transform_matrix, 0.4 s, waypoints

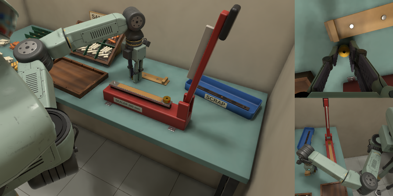R 690 232 21, 0 0 -100, 6 -100 0, 24. Base. Camera 157 -396 577, 54 55 -64, 73 -68 3
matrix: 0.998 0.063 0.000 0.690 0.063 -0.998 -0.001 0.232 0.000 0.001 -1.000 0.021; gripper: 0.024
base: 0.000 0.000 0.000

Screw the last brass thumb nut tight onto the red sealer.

matrix: 0.997 0.072 0.000 0.690 0.072 -0.997 -0.001 0.233 0.000 0.001 -1.000 0.026; gripper: 0.016
